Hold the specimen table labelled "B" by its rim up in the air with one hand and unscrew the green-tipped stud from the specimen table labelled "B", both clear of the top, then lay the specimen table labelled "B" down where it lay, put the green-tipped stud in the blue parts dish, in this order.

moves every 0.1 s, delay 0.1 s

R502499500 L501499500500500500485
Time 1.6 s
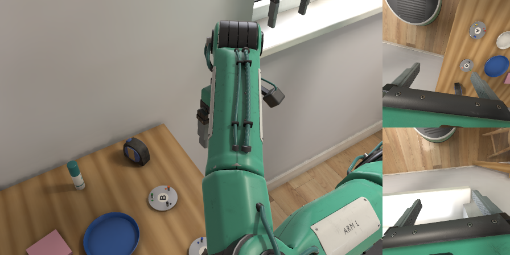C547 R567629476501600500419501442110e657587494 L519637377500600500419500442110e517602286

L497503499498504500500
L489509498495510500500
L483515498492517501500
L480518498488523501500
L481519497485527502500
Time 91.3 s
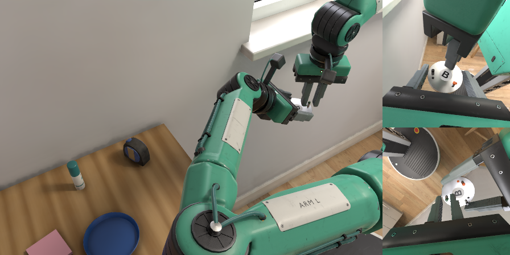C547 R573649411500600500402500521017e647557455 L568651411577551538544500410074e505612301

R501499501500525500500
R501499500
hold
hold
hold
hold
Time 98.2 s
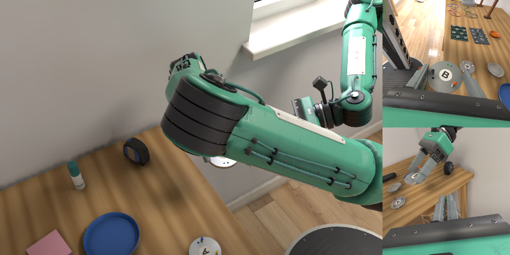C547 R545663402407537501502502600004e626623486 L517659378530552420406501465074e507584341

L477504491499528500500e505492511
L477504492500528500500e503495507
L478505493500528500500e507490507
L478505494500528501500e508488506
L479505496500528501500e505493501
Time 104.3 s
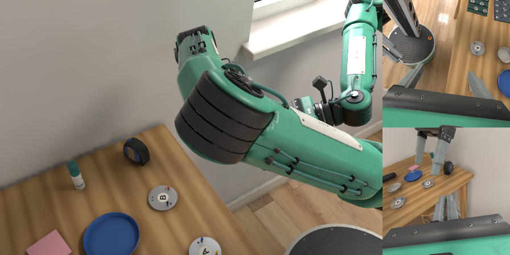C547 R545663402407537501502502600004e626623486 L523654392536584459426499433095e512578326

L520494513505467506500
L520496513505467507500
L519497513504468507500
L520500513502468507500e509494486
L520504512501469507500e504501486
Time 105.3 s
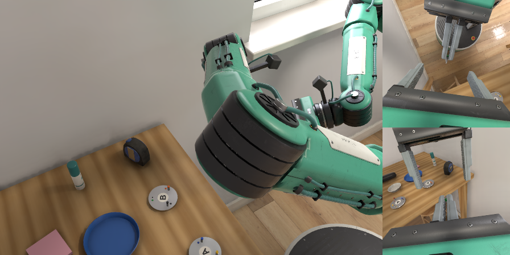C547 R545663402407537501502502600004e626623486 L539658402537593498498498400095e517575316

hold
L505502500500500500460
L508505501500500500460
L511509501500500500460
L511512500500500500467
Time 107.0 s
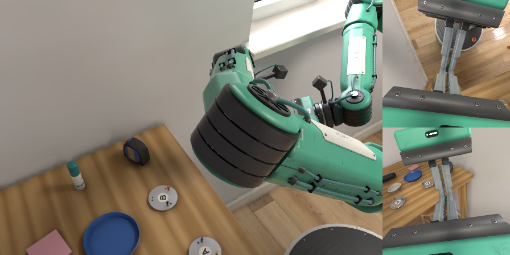C547 R545663402407537502502502600004e626623487 L543664402537593498498498400005e516575319

hold
hold
hold
R505497500
R512495500
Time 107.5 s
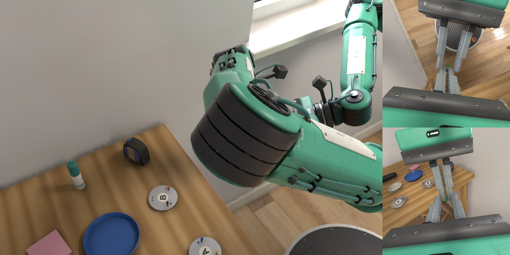C547 R546663402407537501502502600023e627623487 L543664402537593498498498400005e516575319

R520492499 L495498499
R526489499 L484496497
R526489499 L470493491500500501500
R521492499 L458491484500501502500
R514495499 L451491478500503503500
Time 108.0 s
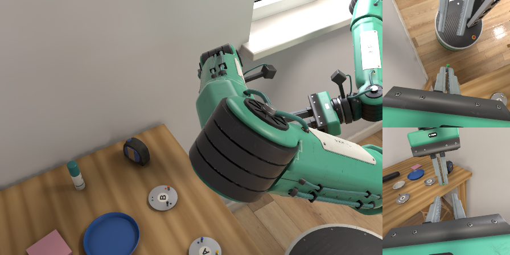C547 R557658402407537501501502600023e630619489 L529661398536593498497499400005e515579312

L449491474500504505500
L448492471500505506500
L449492469500506506500e502514477
L450493467500506506500e503513479
L451493467500506506500
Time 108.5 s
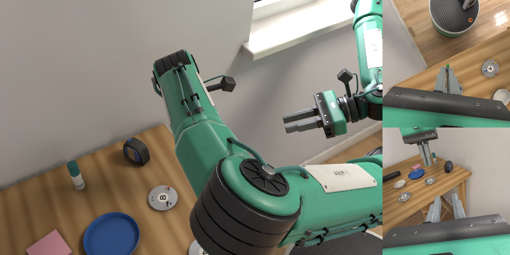C547 R558658402407537501502502600023e630619489 L504658384528596497489500401005e516588298

L452495467500506507500
L451496466500506507500
L452498466501507507500
L452500465501507507500e502512488
L451503465501507508500e502511489
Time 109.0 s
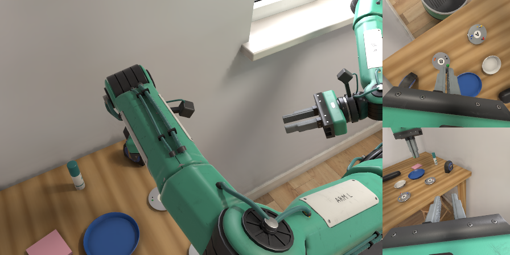C547 R558658402407537501502502600023e630619489 L476657365516599496477500403005e517597289

L452506465501507508500e501511491
L454512466502507508500e499514492
L456520468502507507500e498516493
L462529472501507507500
L470538478501506507500
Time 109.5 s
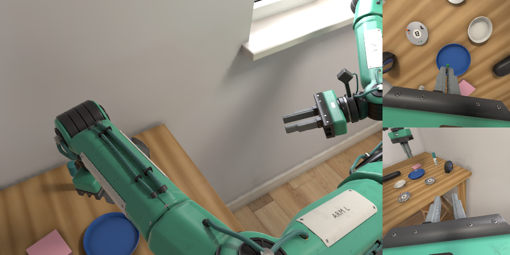C547 R558658402407537501502502600023e630619489 L455666350506600498466500406005e517604285

L480539485501505506500
L491532492501503504500
R502498500 L497521497
hold
L501501500
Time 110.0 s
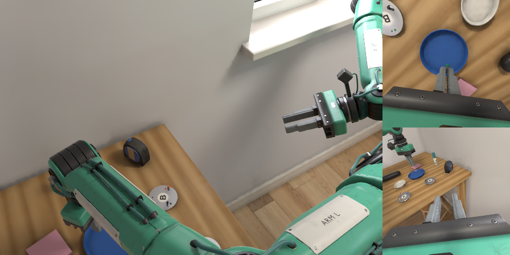C547 R558658402407537501502502600023e630619490 L449680346500600500462500408005e516609283

hold
hold
L503506501
L505513502
L507522503
L507526504
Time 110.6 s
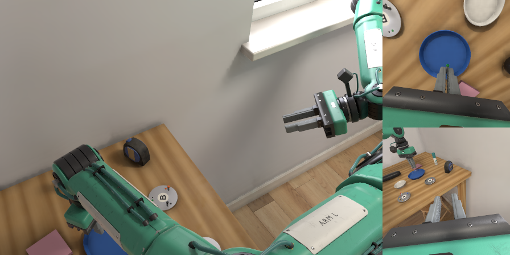C547 R558658402407537501502502600023e630619490 L450686347500600500462500408005e516610284

L506527503
L503521502
L502514500
L502508500
hold
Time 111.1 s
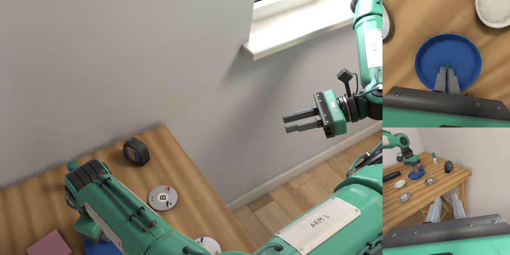C547 R558658402407537501502502600023e630619490 L451696348500600500462500408005e514614284

hold
hold
L501503500500500500513
L500502500
L501489500
L501472499
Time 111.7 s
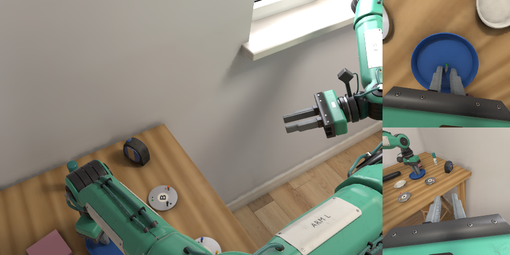C547 R558658402407537501502502600023e630619490 L451696348500600500462500407018e514614284

L501451499
L502442500e506481500
L501449500
L501464500
L501481499
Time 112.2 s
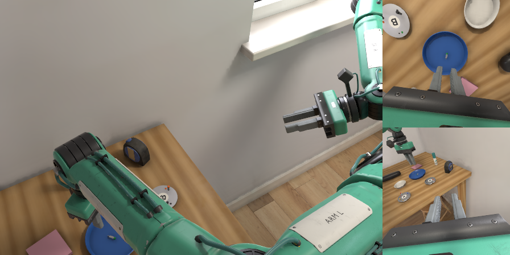C547 R558658402407537501502502600023e630619490 L451673348499600500462499408018e518605283

L501493499
hold
hold
hold
hold
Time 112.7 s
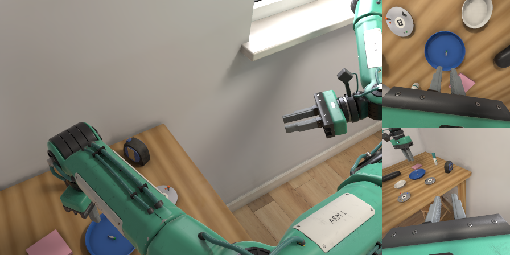C547 R558658402407537501502502600023e630619490 L451670348500600500462500407018e518605283

hold
hold
hold
hold
hold
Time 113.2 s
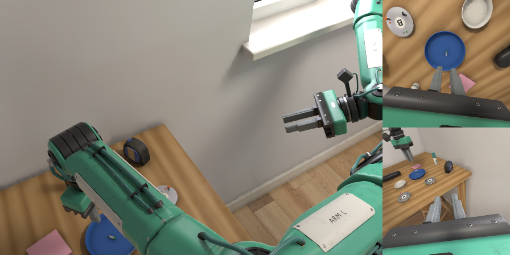C547 R558658402407537501502502600023e630619490 L451670348500600500462500408018e518605283

hold
hold
hold
hold
hold
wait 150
done
